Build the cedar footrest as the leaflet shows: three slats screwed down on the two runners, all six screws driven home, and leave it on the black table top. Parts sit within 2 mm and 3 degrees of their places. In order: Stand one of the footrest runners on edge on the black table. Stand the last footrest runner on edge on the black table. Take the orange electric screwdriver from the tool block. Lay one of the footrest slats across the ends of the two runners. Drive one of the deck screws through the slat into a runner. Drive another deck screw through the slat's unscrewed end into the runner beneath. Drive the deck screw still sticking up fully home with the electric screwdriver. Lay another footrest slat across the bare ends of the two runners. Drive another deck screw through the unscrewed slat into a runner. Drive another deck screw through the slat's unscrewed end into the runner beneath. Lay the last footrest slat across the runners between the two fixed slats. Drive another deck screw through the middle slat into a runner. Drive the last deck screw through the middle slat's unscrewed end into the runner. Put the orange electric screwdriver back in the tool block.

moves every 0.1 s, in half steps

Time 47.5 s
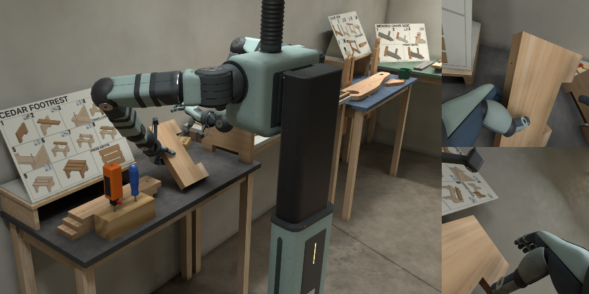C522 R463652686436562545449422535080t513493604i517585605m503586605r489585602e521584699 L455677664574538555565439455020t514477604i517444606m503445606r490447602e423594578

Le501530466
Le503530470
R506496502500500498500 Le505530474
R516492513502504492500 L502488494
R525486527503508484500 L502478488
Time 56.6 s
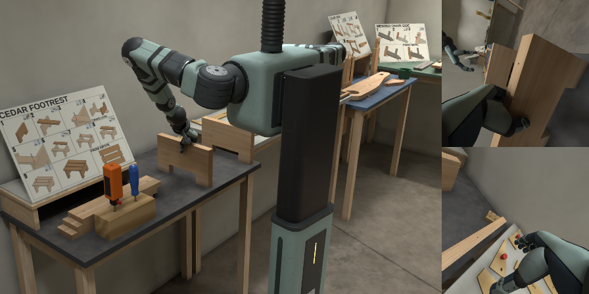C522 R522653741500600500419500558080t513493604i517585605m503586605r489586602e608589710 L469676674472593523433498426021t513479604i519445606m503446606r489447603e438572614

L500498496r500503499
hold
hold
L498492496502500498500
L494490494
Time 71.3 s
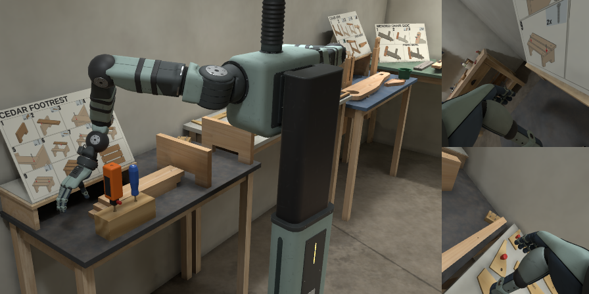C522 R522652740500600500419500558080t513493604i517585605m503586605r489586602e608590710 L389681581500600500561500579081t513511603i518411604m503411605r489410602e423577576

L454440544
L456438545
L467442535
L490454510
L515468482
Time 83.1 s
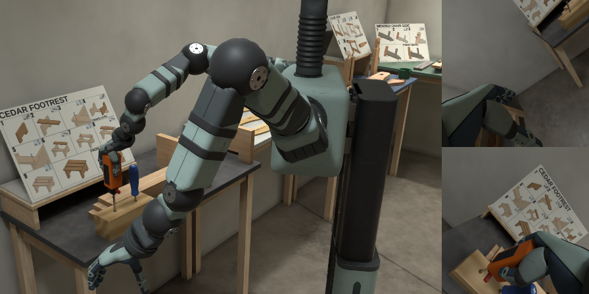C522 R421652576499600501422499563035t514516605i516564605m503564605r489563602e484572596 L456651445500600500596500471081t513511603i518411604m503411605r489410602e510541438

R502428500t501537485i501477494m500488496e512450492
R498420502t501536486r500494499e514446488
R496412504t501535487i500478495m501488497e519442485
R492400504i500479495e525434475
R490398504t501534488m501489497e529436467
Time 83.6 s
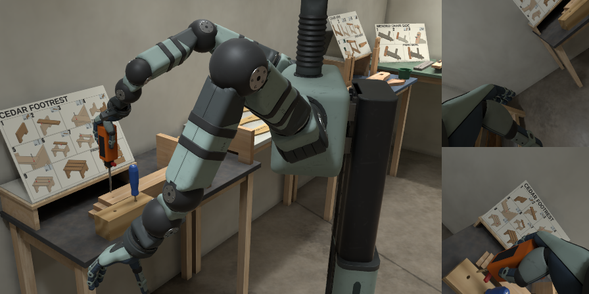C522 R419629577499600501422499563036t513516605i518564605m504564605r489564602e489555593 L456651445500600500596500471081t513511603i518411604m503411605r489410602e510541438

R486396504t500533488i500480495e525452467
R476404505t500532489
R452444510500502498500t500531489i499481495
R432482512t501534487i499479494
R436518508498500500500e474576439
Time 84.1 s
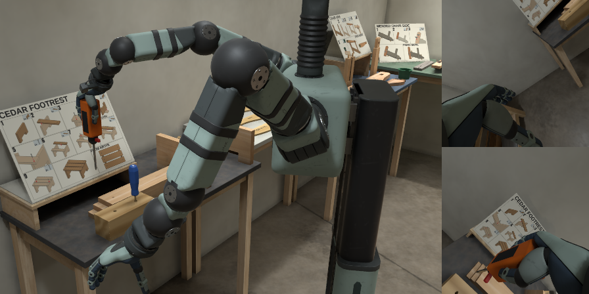C522 R406614578501600501423500563036t513515604i518564605m504564605r489564602e490555581 L456651445500600500596500471081t513511603i518411604m503411605r489410602e510541438

R454530506t502537485i500478494m500488496r501493498
R480518505t502539484i499477493m500487496
R500502504
hold
hold
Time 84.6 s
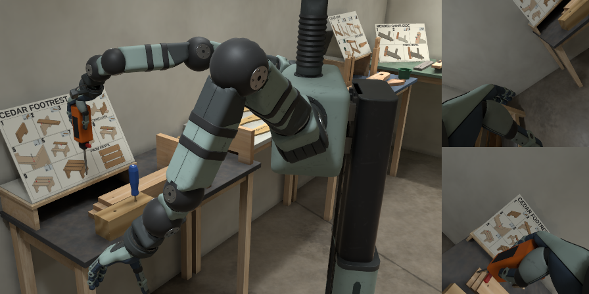C522 R401618578500600500423500563036t513515604i517564605m503564605r489563602e488564575 L456651445500600500596500471081t513511603i518411604m503411605r489410602e510541438

hold
hold
R508500504
hold
hold
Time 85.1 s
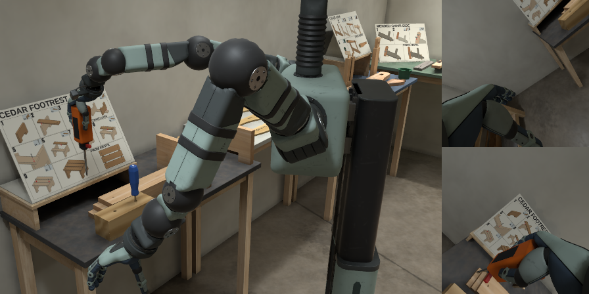C522 R401619579500600500423500563036t513515604i517564605m503564605r489563602e488563576 L456651445500600500596500471081t513511603i518411604m503411605r489410602e510541438

Rt501538484
hold
hold
B500497499
B499490496
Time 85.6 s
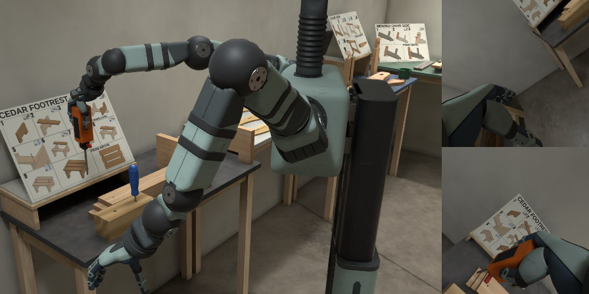C522 R401619579500600500423500564036t512515604i517564605m503564605r489564602e488563576 L456652445500600500596500471081t513511603i518411604m503411605r489410602e510541438

B499481493
B498472489
B497463486
B497455482
B496448480
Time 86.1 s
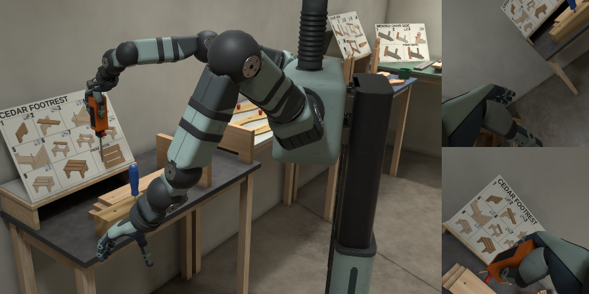C522 R407619608500600500426500568036t512515604i517564605m503564605r489564602e493563597 L455651471500600500594500466081t513511603i518411604m503411605r489410602e509540458

B495443478
B495438476
B495435475
B495433474
B494431473
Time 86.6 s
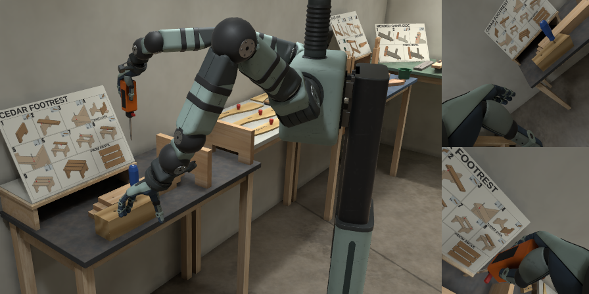C522 R422619657500600500433500574036t512515604i517564605m503564605r489564602e506563637 L457651516500600500590500457081t513511603i518411604m503411605r489410602e510541497

B494432474
B495434475
Rt502537485i500478494 B495439476
B495443477
B496450480
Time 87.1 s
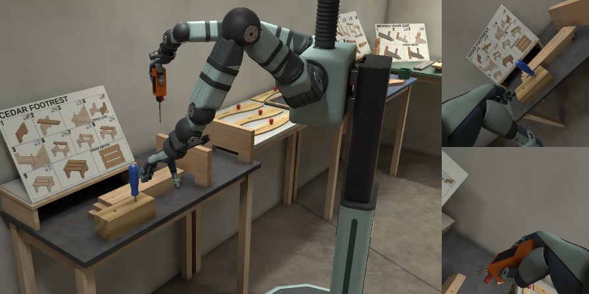C522 R442619704500600500440500580036t512515604i517564605m503564605r489564602e524563676 L463651561500600500586500449081t513511603i518411604m503411605r489410602e514541537

B497456483
B498464486
B498472489
B498481493
B499490497
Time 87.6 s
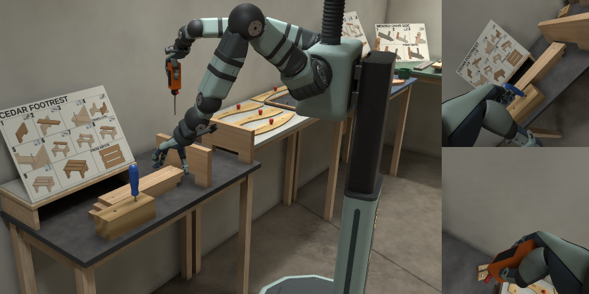C522 R453619725500600500444500583036t512515604i517564605m503564605r489564602e535563696 L468651581500600500584500446081t513511603i518411604m503411605r489410602e518541558

R506496492502500500500
hold
hold
hold
hold
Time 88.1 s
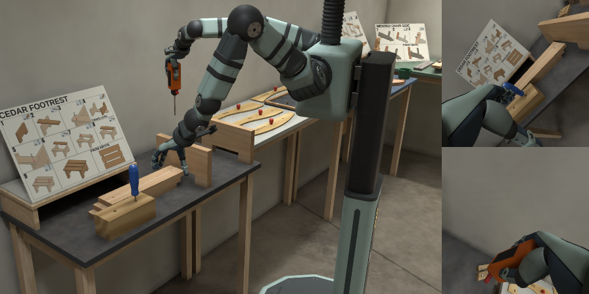C522 R452619724500600501444500583036t512515604i517564605m503564605r489564602e535563697 L467651580500600500584500446081t513511603i518411604m503411605r489410602e518541559

hold
R508496502
hold
hold
R510498502 L502500504
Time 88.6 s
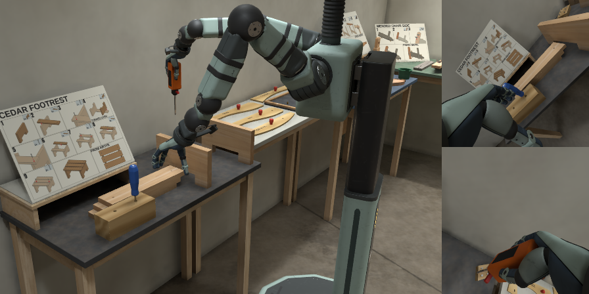C522 R453619724500600501444500583036t512515604i517564605m503564605r489564602e535563697 L467651580500600500584500446081t513511603i518411604m503411605r489410602e518541559

R526494513500494500500 L501506520
R545490526500488500500 L499514538500502500500
R565484536500482500500e553432598 L496524560
R579480539500478500500 L491532576500504502500
R585478541500474500500 L489538584500504502500
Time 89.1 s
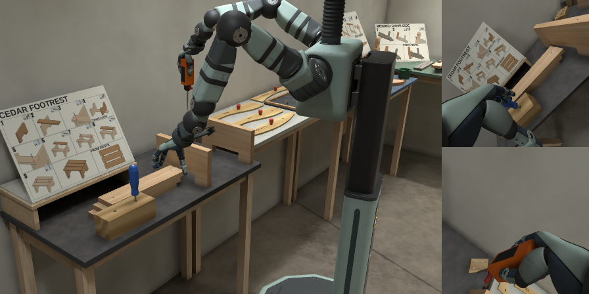C522 R465616732500600501434499575036t512515604i517564605m503564605r489564602e547548718 L465657593500600500583500444081t513511603i518411604m503411605r489410602e511545563

R591480543498472500500 L487542586500504500500
R594480545498470500500 L487544590500504500500
R594482547500470498500 L487542592500504500500
R594482547500472498500 L481540587502504500500
R594480547500472500500 L473540579502504502500
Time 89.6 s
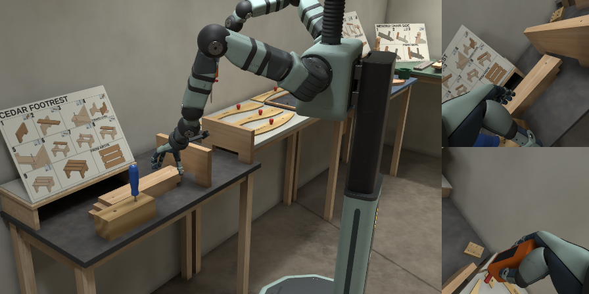C522 R492611745499600500415499552036t512515604i517564605m503564605r489564602e575539742 L460670619501600500581499441081t513510603i518411604m503411605r489410602e498556580

R592480547500472500500 L460538567500504502500
R592480547500472498500e608536562 L444538558500504500500
R592482545500472498500 L432536548500504500500
R590482545500472498500 L423536539500504502500
R575484535500476498500 L433528528502504502500
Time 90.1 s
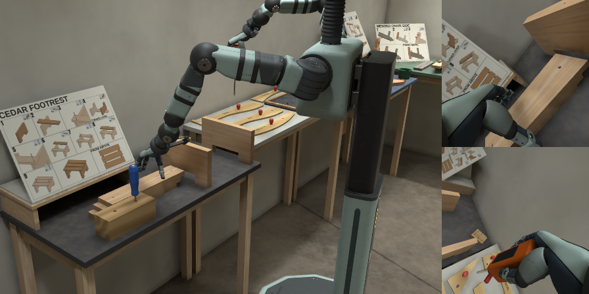C522 R517607759499600500404499528036t512515604i517564605m503564605r489564602e607548757 L442681633500600499578499438081t513510603i518411604m503411605r489410602e491571595

R549488522500484498500e545536516 L455516516
R528490509500492498500e520524511 L476508505
R510494500e504508504 L492502500
Re496498500
hold
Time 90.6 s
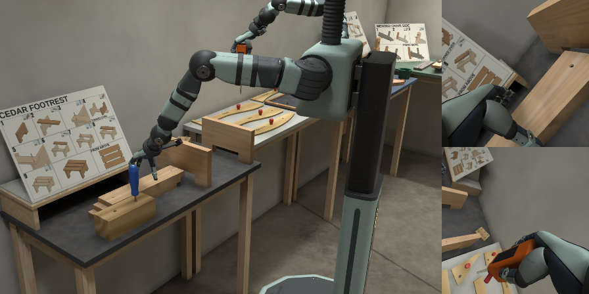C522 R522606761500600500402500522036t512515604i517564605m503564605r489564602e614554760 L437683635500600500578500437081t513510603i518411604m503411605r489410602e490577598

L502498498
hold
R502494496
R500492494 L500498496
hold
hold
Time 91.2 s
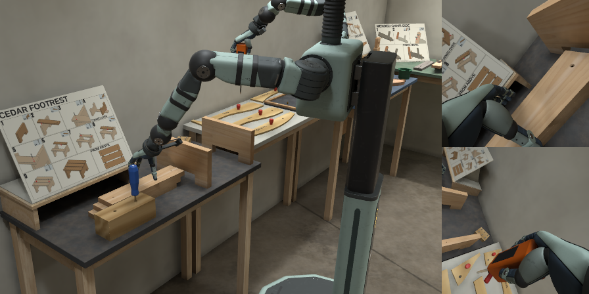C522 R521606760500600500403500522036t512515604i517564605m503564605r489564602e613554759 L437683635500600500578500437081t513510603i518411604m503411605r489410602e490577597

L502500496
hold
hold
L500510500
L498524502500502500500
L498534502
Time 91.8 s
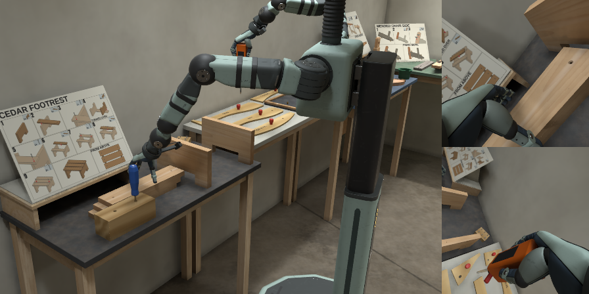C522 R521606760500600500403500522036t512515604i517564605m503564605r489564602e613554759 L436687635500600500577500437081t513510603i518411604m503411605r489410602e490580598

L498536500
L500532498
L502520496
L502510496
L502502498
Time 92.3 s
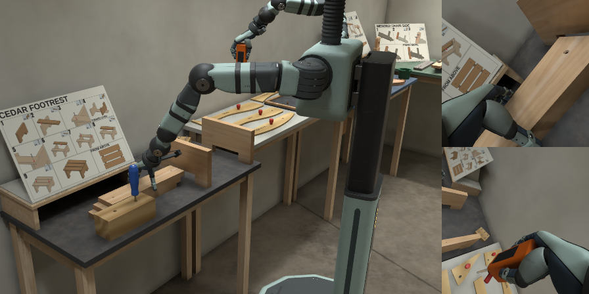C522 R521606760500600500403500522036t512515604i517564605m503564605r489564602e613554759 L436693635500600500577500437081t513510603i518411604m503411605r489410602e490587599

hold
Lt500499500i500504501m500502500r500501500
Lt500496501i500508501m500506500r500505500
Lt500493501i500510501m500509500r500508500
Lt500491501i500508501m500510501r500510500
Ri500478494m501488496r499493498 Lt499489500i500498500m500510500r500510500
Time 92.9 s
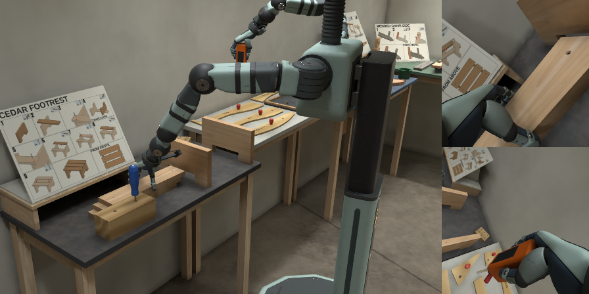C522 R521606761500600500403500522036t512515604i517564605m503564605r489564602e613554759 L436693635500600500577500437072t513504604i518419605m503420605r489420602e490587599

Lt499498500i500501500m500501500
Lt500493501i500505500m500501500r500501500
Lt500489502i500508501m501503500r500501500
Lt500485502r500502500
Lm500504500
Lt499485501i500508500m500505500
L502492498
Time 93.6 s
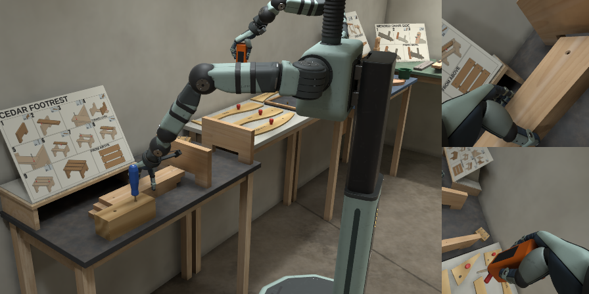C522 R521606760500600500403500522036t512515604i518564605m504564605r488564602e613554759 L436693635500600500577500437071t513503604i518420605m503420605r489420602e490587599

L502486498
L500470498
L502454498
L502448498
L502456498
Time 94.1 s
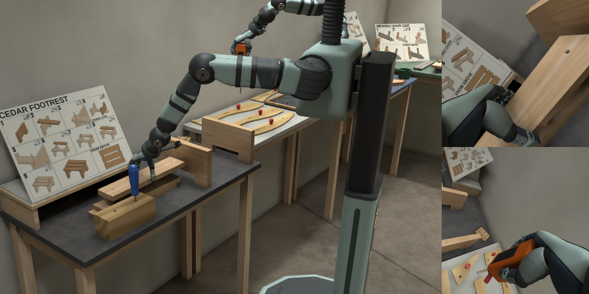C522 R521606760500600500403500522036t512515604i518564605m504564605r488564602e613554759 L436684635500600500577500437071t513503604i518420605m503420605r489420602e490579598

L502474498
hold
hold
hold
L490480504
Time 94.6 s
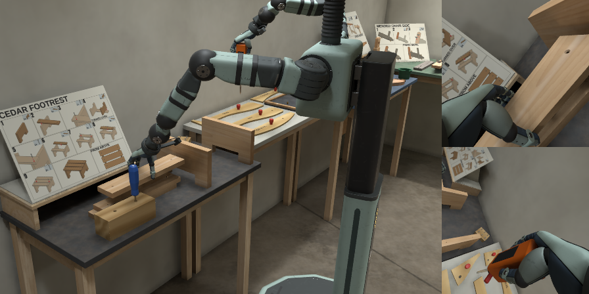C522 R521606760500600500403500522036t512515604i518564605m504564605r488564602e613554759 L436682635500600500577500437071t513503604i518420605m503420605r489420602e490577598

L476462509
L459440519
L449428522498498500500
L449422526
L461428531
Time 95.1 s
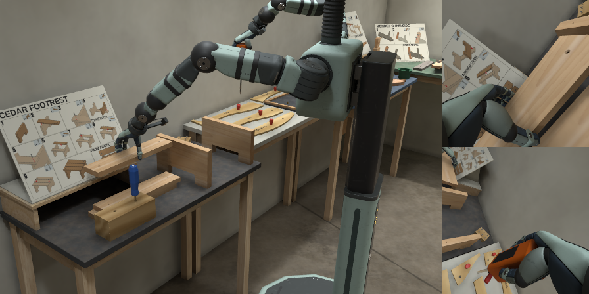C522 R521606761500600500403500522036t512515604i518564605m504564605r488564602e613554759 L423665642500600499578499437071t513503604i518420605m503420605r489420602e491572601

L483440533
L505454538
L530466547
L552478552
Rm500488496r502493499 L568488556e515468525
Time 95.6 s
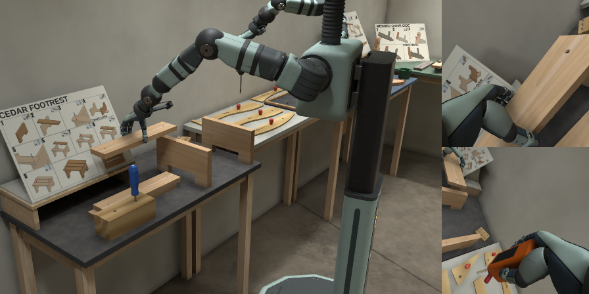C522 R521606761500600500403500522036t512515604i518564605m504564605r488564602e613554759 L429656655500600499578499437071t513503604i518420605m503420605r489420602e494563608

L578494559
L584498559
L584498557
L584498557
L586498559
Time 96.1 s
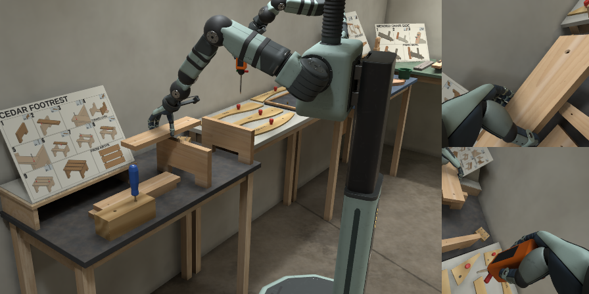C522 R521606761500600500403500522036t512515604i518564605m503564605r489564602e613554759 L452656671500600499578499437071t513503604i518420605m503420605r489420602e500555617

L586498561t500486501i499508501m500505500r501503501
L584496559498500500500
L584498559
L582498557r501502500
L586500553
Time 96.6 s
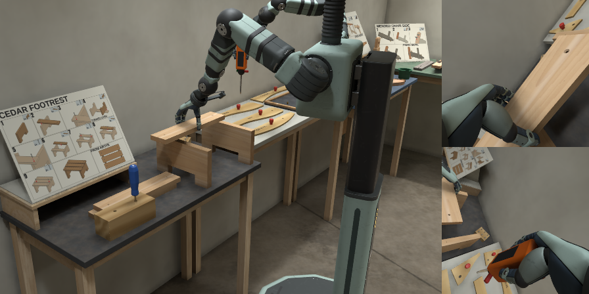C522 R521606761500600500403500522036t512515604i518564605m503564605r489564602e613554759 L475656688500600498578499437071t513503604i517420605m503420605r490420602e509552631

L586500545
L587506527e519508531
L588512505e503514516
L589518483e492522508
L587522469e496520510
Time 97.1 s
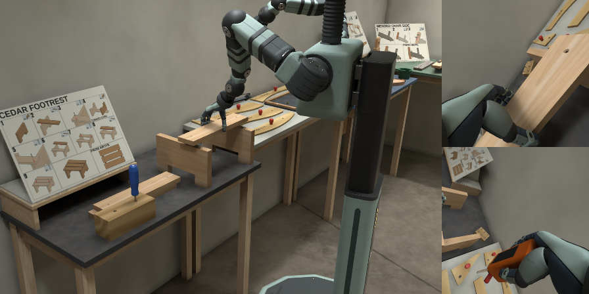C522 R521606761500600500403500522036t512515604i518564605m503564605r489564602e613553759 L499660692500600498578499437071t513503604i517420605m503420605r490420602e513553638

L567518470e498520510
L545510480e494520506
L522504489e492512500
Le496506500
hold
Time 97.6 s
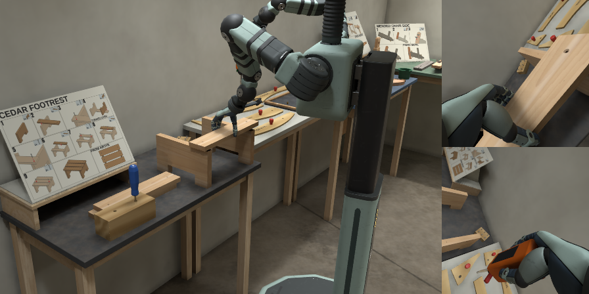C522 R521606761500600500403500522036t512515604i518564605m503564605r489564602e613553759 L507662688500600498578499437071t513503604i517420605m503420605r490420602e512557639

hold
Rt503538485r500493498
hold
L502498498
L500502498500498502500
L500504498
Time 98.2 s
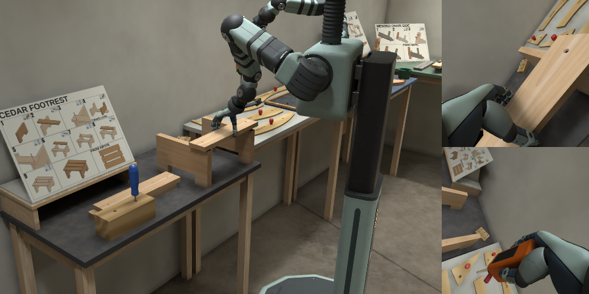C522 R521606761500600500403500522036t513515604i518564605m503564605r489564602e613553759 L507663688499600498578499438071t513503604i517420605m503420605r490420602e512557640

L500504498498500502500
L500502498
hold
L502498496
Li501509501r499502500
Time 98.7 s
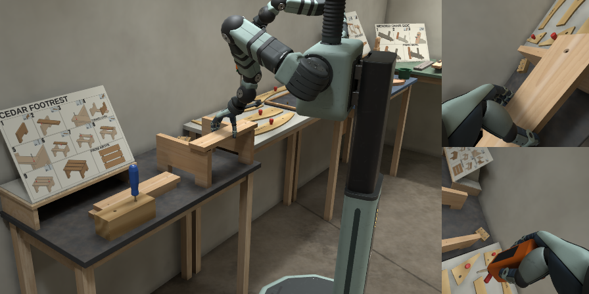C522 R521606761500600500403500522036t513515604i518564605m503564605r489564602e613553759 L506664688498600497578499438071t513503604i517420605m503420605r490420602e513558641

L502498496
L502500498
L502502498
hold
L500500496
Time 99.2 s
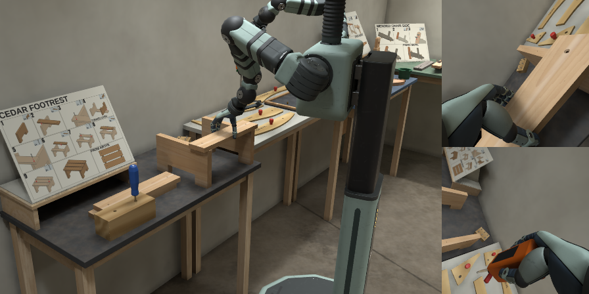C522 R521606761500600500403500522036t513515604i518564605m503564605r489564602e613553759 L506664688498600497578499438071t513503604i518420605m503420605r489420602e512559641

hold
hold
Le492510496
L502500498
hold
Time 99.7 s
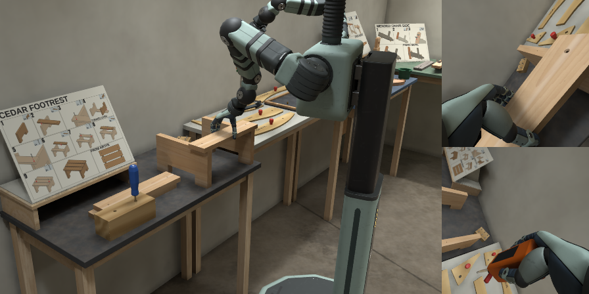C522 R521606761500600500403500522036t513515604i518564605m503564605r489564602e613554759 L506665688498600497578499438071t513503604i518420605m503420605r489420602e511560640

L502500496t500489501i500506501m500503500
Lt500496501i500502500m500501500r500501500
Lt500501500i500499500m500499500r500499500
L502500496500500500500
Li500499500m500499500r500499500
Lt500501500i500499500m500499500r500498500
Lt500503500i500497500m500497500r500497500
Lt500506499i500494499m500494500r500493500
Li500494499m500493500
